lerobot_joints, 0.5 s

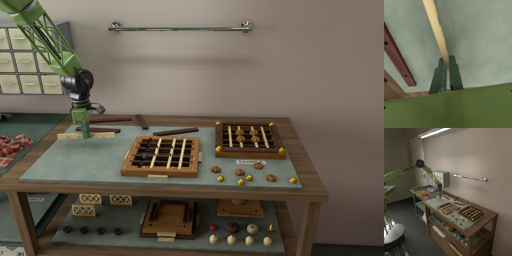R joints -8 64 86 -1 30 56, 960 127 42, 0 -1 -100, -73 -68 0, 8. Torso joints 816. Base. Camera 352 -943 625, 69 59 -42, 64 -76 -1
{"j1.pos": -8.1, "j2.pos": 63.7, "j3.pos": 86.4, "j4.pos": -0.7, "j5.pos": 29.9, "j6.pos": 55.6, "grip.pos": 8, "t1.pos": 815.7, "forward.pos": 0.0, "left.pos": 0.0, "turn_left.pos": 0.0}

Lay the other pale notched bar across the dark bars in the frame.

{"j1.pos": -4.4, "j2.pos": 63.0, "j3.pos": 84.1, "j4.pos": -1.6, "j5.pos": 33.8, "j6.pos": 33.1, "grip.pos": 0, "t1.pos": 815.6, "forward.pos": 0.1, "left.pos": -0.1, "turn_left.pos": 0.0}
